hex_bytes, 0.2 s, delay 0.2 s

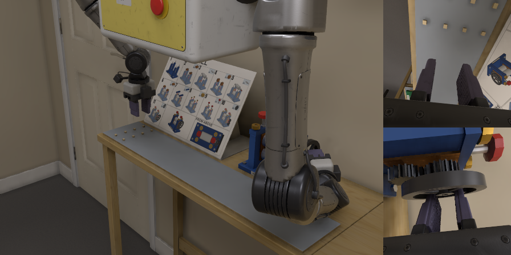R 342 563 1083, 5 -11 99, -12 -99 -10, 23. L -170 550 1401, 0 100 0, 75 0 66, 34. Base. Camera 668, 0 40 92, 100 -1 0

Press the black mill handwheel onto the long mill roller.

800800800800800800981800800800800800800A2F800800800
